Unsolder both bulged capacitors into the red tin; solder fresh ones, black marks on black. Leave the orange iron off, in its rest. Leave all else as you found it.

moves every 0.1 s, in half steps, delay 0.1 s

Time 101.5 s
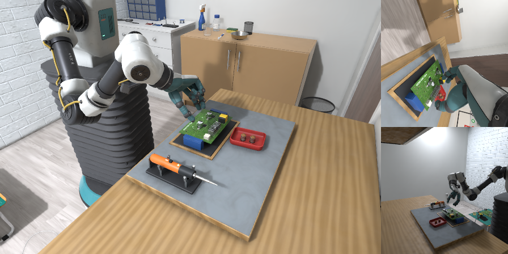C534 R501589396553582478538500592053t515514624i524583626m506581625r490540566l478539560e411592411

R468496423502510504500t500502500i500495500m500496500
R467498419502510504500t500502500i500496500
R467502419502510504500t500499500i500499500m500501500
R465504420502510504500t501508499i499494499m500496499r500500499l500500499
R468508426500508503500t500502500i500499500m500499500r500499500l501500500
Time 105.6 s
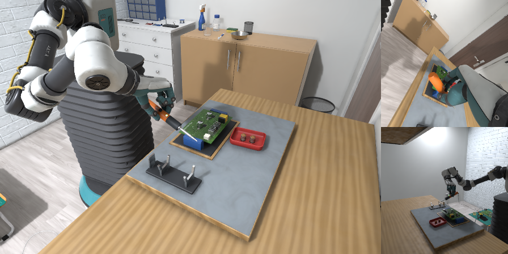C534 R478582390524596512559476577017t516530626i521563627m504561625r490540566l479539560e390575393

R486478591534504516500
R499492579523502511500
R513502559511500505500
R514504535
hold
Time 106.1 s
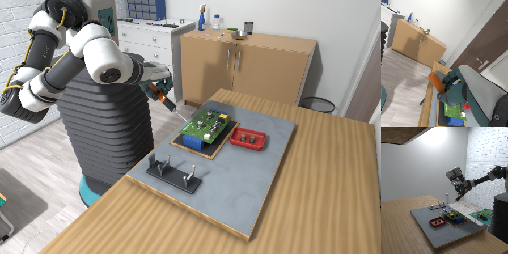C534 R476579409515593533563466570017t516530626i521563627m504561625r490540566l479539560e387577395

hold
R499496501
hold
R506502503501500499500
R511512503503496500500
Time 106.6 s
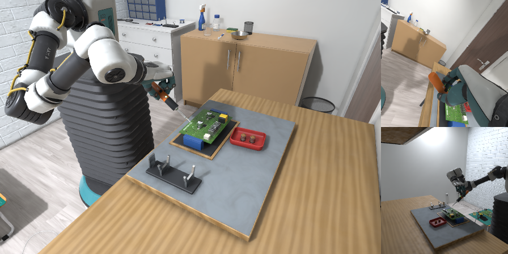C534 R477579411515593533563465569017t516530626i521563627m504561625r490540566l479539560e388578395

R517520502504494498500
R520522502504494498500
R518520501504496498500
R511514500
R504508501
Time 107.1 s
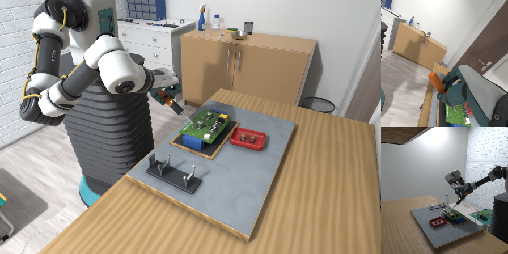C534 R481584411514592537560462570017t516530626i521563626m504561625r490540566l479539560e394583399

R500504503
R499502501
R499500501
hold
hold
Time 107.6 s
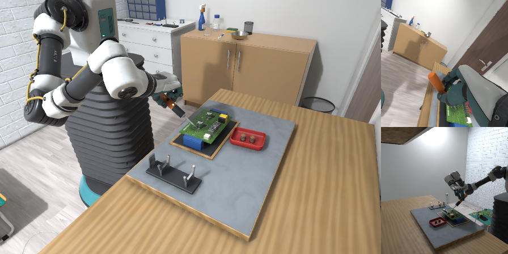C534 R481586411514592537560462570017t516530626i521563626m504561625r490540566l479539560e395584400

hold
hold
hold
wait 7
R490486510
R485476519
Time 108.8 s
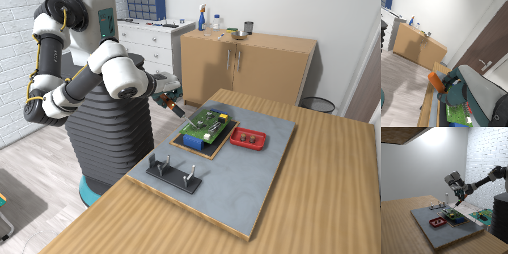C534 R481586411514592537560462570017t516530626i521562626m504561625r490540566l479539560e395584400

R488474533499506499500
R500482541499512499500
R514490546500518500500
R525496540500518500500
R532504525500514500500
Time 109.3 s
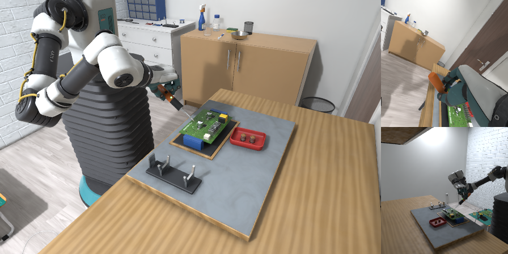C534 R481583417517592535565462566017t516530626i521562626m504561625r490540566l479539560e390584399

R530508509500508500500
R521510498
R510508498
R503506500
R499504501
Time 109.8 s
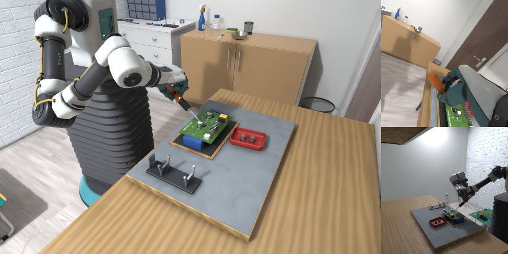C534 R487585420519592535569462562017t516530626i521562626m504561625r490540566l479539560e396590405

hold
hold
hold
hold
hold
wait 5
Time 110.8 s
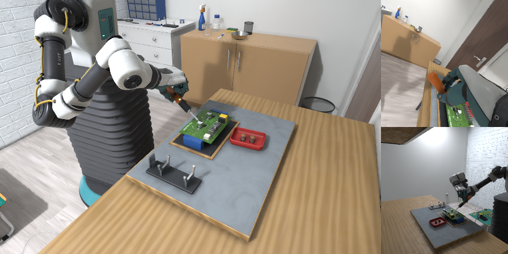C534 R487586420519592534569462562017t516530626i521562626m504561625r490540566l479539560e396590405

hold
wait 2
R500486517
R502476530500496500500
R509480531500484500500
R516494518500474500500
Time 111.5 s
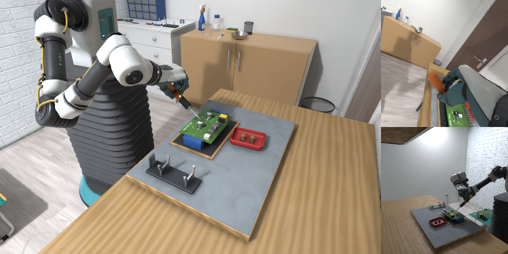C534 R487584423519592535568462563017t516530626i521562626m504561625r490540566l479539560e397591406

R516506507500478500500
R509508503
R501506501
R497504503
hold
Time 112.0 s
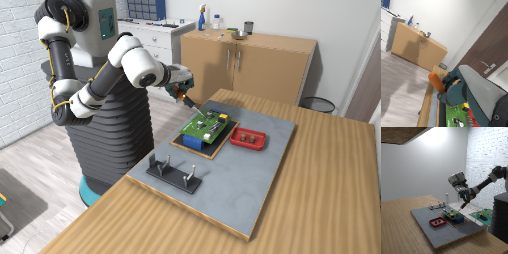C534 R489586424514592537560462571017t516530626i521562626m504561625r490540566l479539560e406592410

hold
hold
hold
hold
hold
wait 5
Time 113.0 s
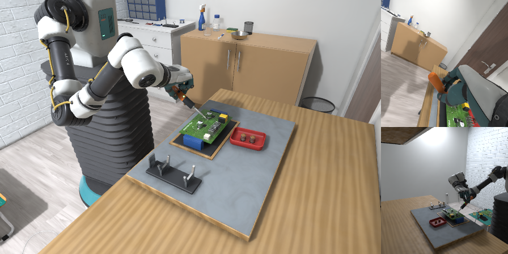C534 R489586424514592537560462570017t516530626i521562626m504561625r490540566l479539560e406593410

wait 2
R492486509
R485478519
R488476533500506500500
R500482541500512500500
R514490543500518500500
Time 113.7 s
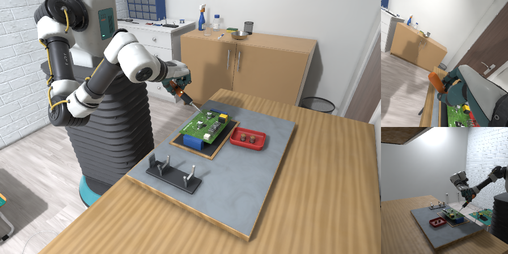C534 R488583428515592536562462569017t516530626i521562626m504561625r490540566l479539560e405592409

R524496539500518500500
R529504525500512500500
R530508509500508500500
R523510499
R510508498
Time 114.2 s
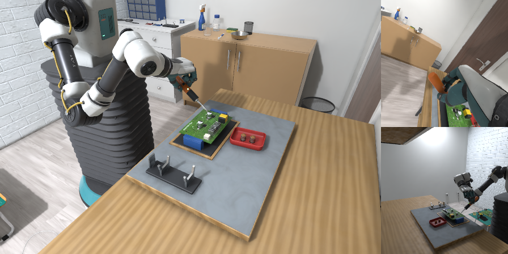C534 R494584433519592535569462562017t516530626i521562626m504561625r490540566l479539560e410598418

R503506500499500499500
R499504501
hold
hold
hold
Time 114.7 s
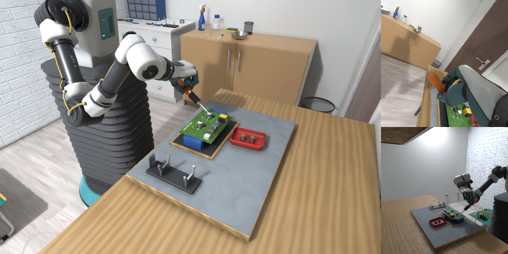C534 R495586433519592534569462562017t516530626i521562626m504561625r490540566l479539560e411599419

hold
hold
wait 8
R489482509
R475468512500498500500
R456456494500494500500
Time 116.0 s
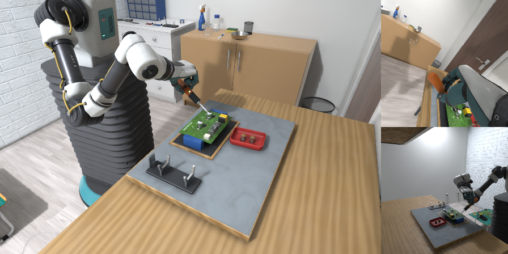C534 R495586433519592534569462562017t516530626i521562626m504561625r490540566l479539560e410599419

R448458468500486500500
R449468432496482499500
R458482411490480496500
R475498399481484493500
R491508398474490489500
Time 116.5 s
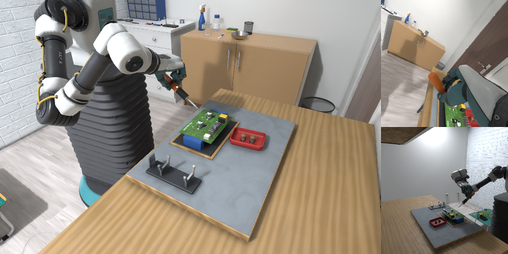C534 R483578422517593533562464570017t516530626i521562626m504561625r490540566l479539560e399587402

R501516397469494487500
R504520397467496485500
R506520398467496485500
R506520395466496484500
R506518395466496484500
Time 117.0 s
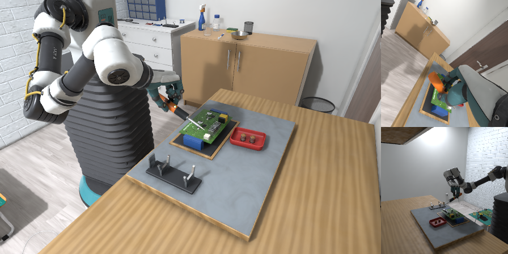C534 R483583396526596512554476581017t516530626i521562626m504561625r490540566l479539560e398580397

R506520395466496484500
R506520398466498484500
R504522399466498484500
R503528409470498485500
R502538425474498489500
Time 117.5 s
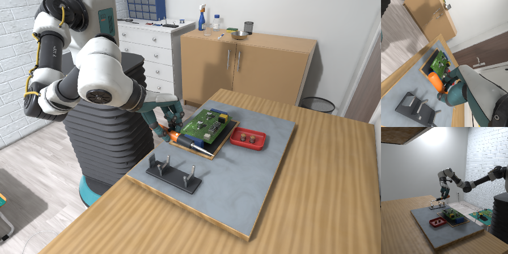C534 R486588369538591487549492587017t516530626i521562626m504561625r490540566l479539560e400577396

R502548455484498493500
R500548483
R499536501
R499522504
R499512504499500499500
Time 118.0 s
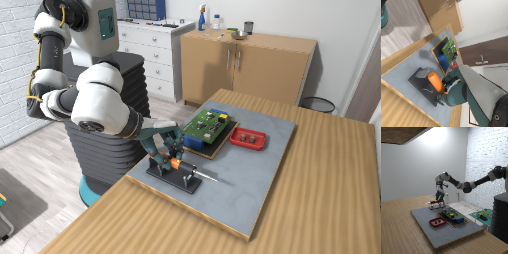C534 R486598358543587477548499588017t516530626i521562626m504561625r490540566l479539560e400579397

R499510504
R499506504
hold
hold
Rt498503499i500500499m500501500
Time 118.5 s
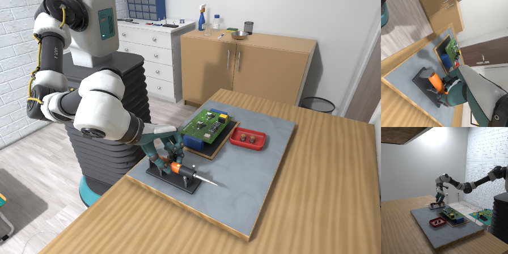C534 R486602358544587477548500588017t516530626i521562626m504561625r490540566l479539560e400580398

Rt499501500m500501500
Rt500499500i500501500
Rt501497500i499502501m500502500
Rt501495499i499504500m500504499
R497492503t500489498i500510499m501513499
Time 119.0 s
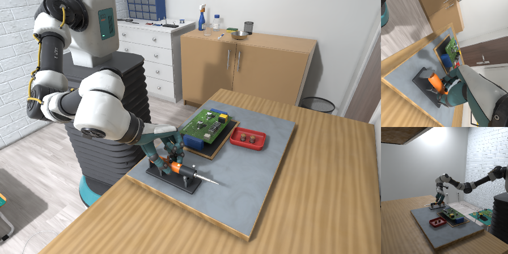C534 R486602358544587477548500588021t516528626i521565626m504564626r490540566l479539560e400580398

R497476503t499493499i502508499m501509500
R499458501500502500500i503505499m502505500
R500446503504512501500t499501500
R503448503509526503500
R504462501514544505500
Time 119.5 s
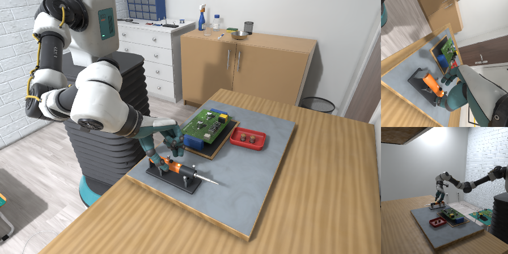C534 R486596358543587477550499587038t515520624i523573625m506573625r490540566l479539560e400578396

R506480500519558507500
R506492500523566508500
R506494500523568508500
R507492501523570508500
R506492500523570508500
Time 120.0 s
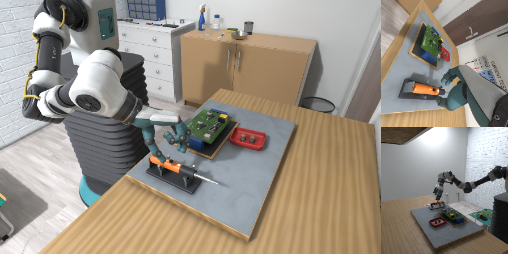C534 R487592357526593475583492555037t515521624i523573625m506573625r490540566l479539560e397580397

R506492500523570508500
R504494498523568508500
R507494498523568508500
R506494497523568508500
R504498498523566508500
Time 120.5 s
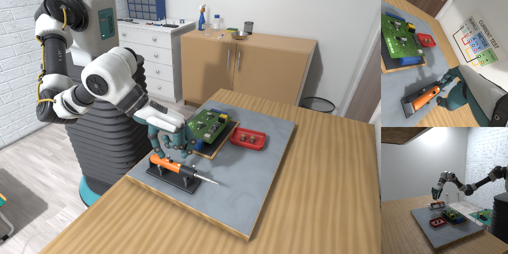C534 R488592357507599484600493498037t515521624i523573625m506573625r490540566l479539560e404585402

R501502499520562508500
R500508500519554507500
R501508501514542505500
R499504501507524504500
R500500503501510501500
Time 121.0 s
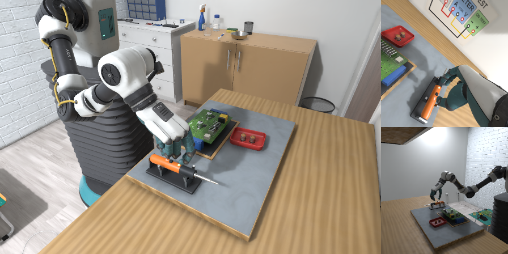C534 R488593357498600501588502452037t515521624i523573625m506573625r490540566l479539560e414587408

hold
hold
hold
R499506504500496500500
R499516504500492500500
R497520503
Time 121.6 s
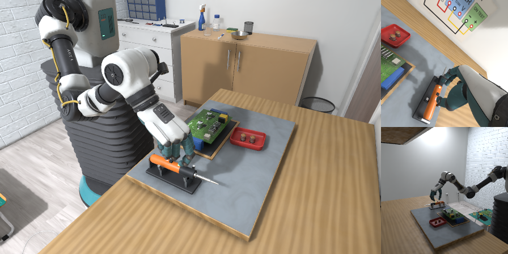C534 R488594357497600502586503448037t515521624i523573625m506573625r490540566l479539560e415587408

R497514503
hold
hold
Rt501508500
Rt501510500
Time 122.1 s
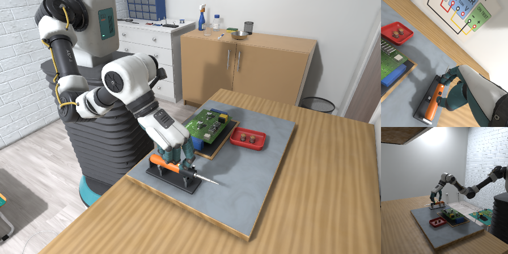C534 R488597357497600501587503451037t515521624i523573625m506573625r490540566l479539560e413588409

Rt501510500
Rt501507500
Rt501511499
Rt501513498
Rt501514496
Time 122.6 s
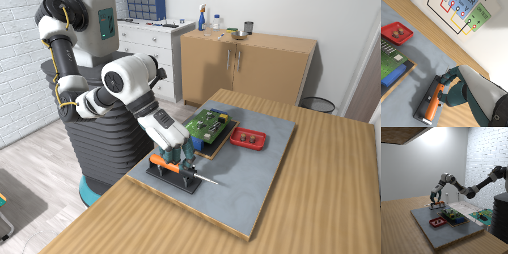C534 R488597357497600501587503451026t516532625i523573625m506573625r490540566l479539560e413589409

Rt500505498
Rt499500499i500499500
Rt498495500
Rt498493500
Rt497492500
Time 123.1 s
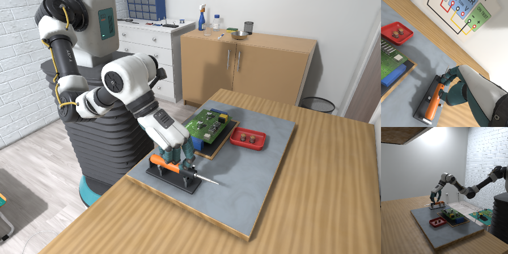C534 R488597357497600501587503451022t516536623i523573625m506573625r490540566l479539560e413588409

Rt499496501
R497496503t501500501
R497488503t502503501
R499480501
R500474503
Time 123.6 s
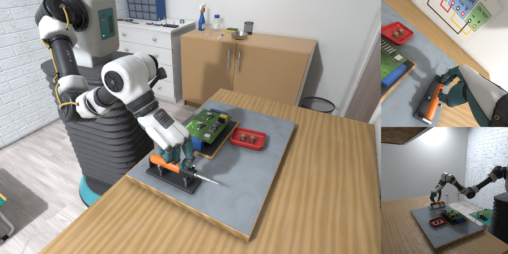C534 R488597357497600502587503451025t515533624i523573625m506573625r490540566l479539560e413588408

R499478504
R499486504
hold
hold
R499496501
Rt499487500
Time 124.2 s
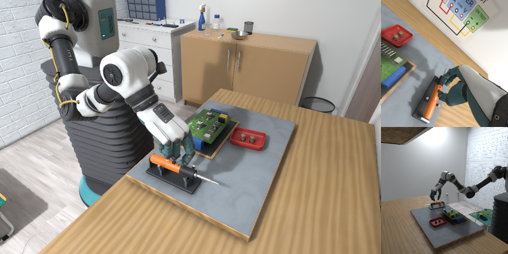C534 R488594357497600502587504451024t516534624i523573625m506573625r490540566l479539560e414587408

hold
hold
hold
hold
hold
R500508503
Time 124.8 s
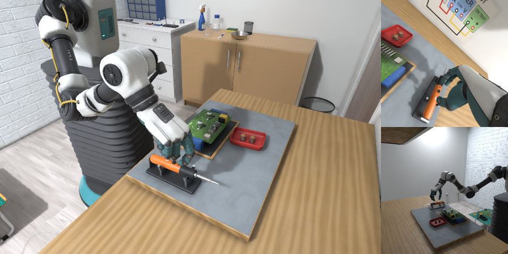C534 R488594357497600502587504451037t515521625i523573625m506573625r490540566l479539560e414587408

R500520503
R500524503
R497516503
hold
hold
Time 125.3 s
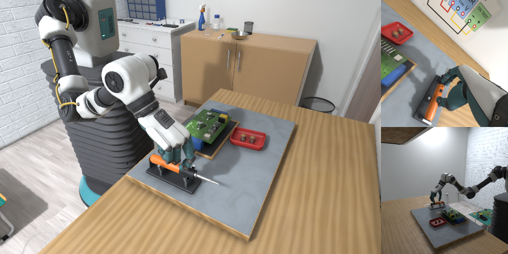C534 R488597357497600501587503451037t515521624i523572625m506573625r490540566l479539560e413588409

hold
Rt501509500
Rt502512500
Rt502513500
Rt501509500
Rt501514498
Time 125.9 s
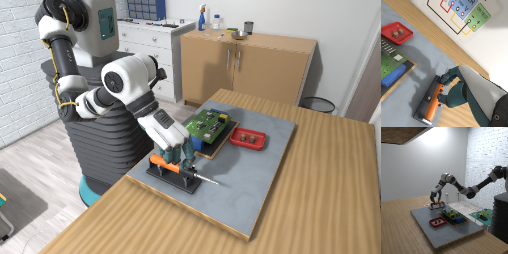C534 R488597357498600501587503451028t516530625i523573625m506573625r490540566l479539560e413589409

Rt501517496
R500504503t501517495
Rt500511496
Rt499504498
Rt498498499
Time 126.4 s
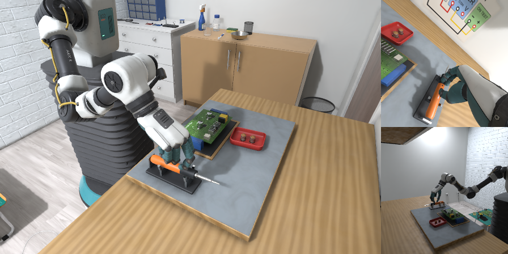C534 R488597357498600501587503451018t516541624i524575625m506573625r490540566l479539560e413589409

hold
hold
Rt498494502
R497498503t498494502
R497490503t498494502
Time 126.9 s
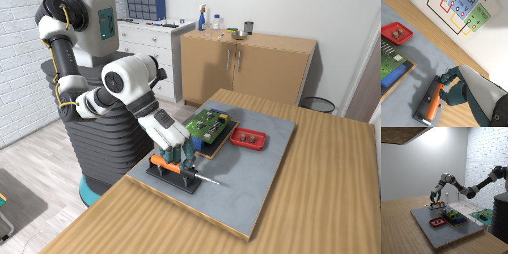C534 R488597357498600501587502451021t515537623i523574625m506573625r490540566l479539560e413589409

R497482503t499499501
R499476504t500502500
R499476504
Rt501503499
hold
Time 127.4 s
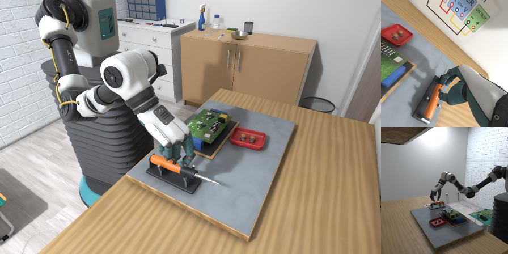C534 R488594357497600502587503451024t513534625i523573625m506573625r490540566l479539560e414587408

hold
hold
Rt501485500
hold
hold
hold
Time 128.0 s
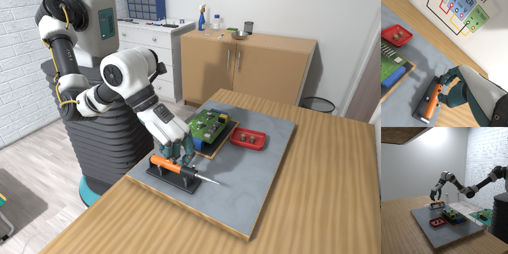C534 R488594357497600502587504451032t515526625i523573625m506573625r490540566l479539560e414587408

hold
hold
R500510500500498500500
R501520499500496500500
R500524500
R500514503
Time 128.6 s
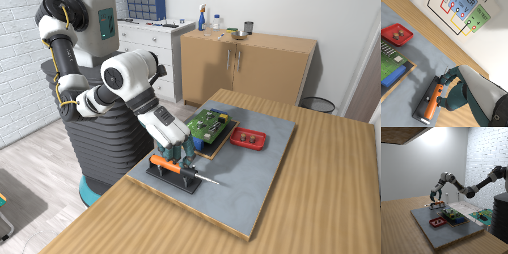C534 R488595357497600502587504452037t515521624i523573625m506573625r490540566l479539560e414587408

R499506504
hold
hold
Rt501509500
Rt501514501
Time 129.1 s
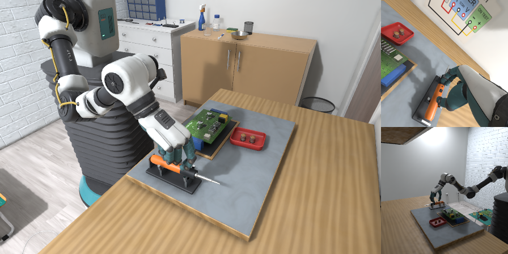C534 R489597356498600501588502452036t515521624i523572625m506573625r490540566l479539560e413588408

Rt502514500
Rt501515499
Rt502521496
Rt502524494
Rt502526491
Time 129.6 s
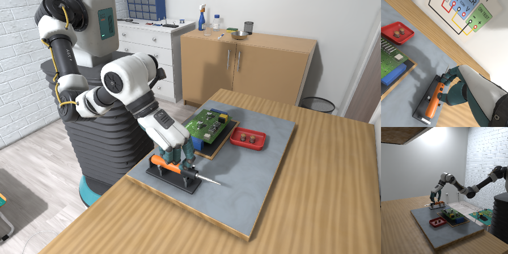C534 R488597357497600502588504452027t515531626i523573625m506573625r490540566l479539560e414588408

Rt501513495
R500506503t499506497
Rt498494500
Rt497487501
Rt497485502
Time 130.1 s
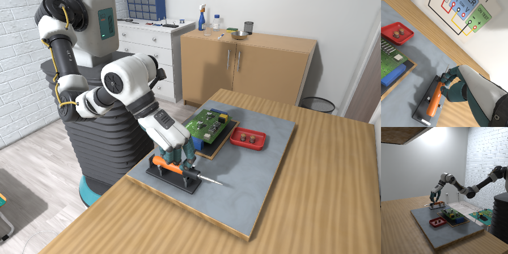C534 R489597356498600501588503452009t516549621i523573625m506573625r490540566l479539560e413588408

hold
R496500504t500498502
R496492504t500502502
R497484503
R497478503
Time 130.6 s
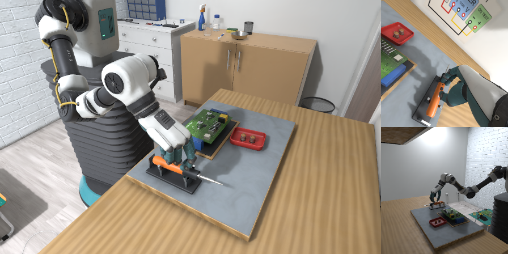C534 R489597356497600501588503452021t513536624i523573625m506573625r490540566l479539560e414588408

R499476504
hold
R500492503
hold
hold
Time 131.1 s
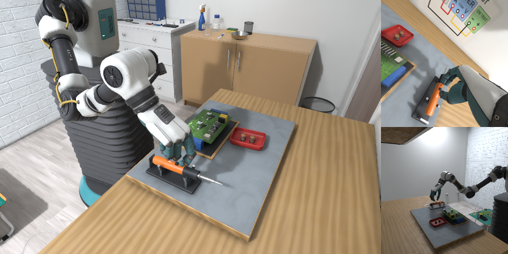C534 R488594357497600502588504452020t513538624i523573625m506573625r490540566l479539560e415587408

Rt502483500
hold
hold
hold
Rt500498500
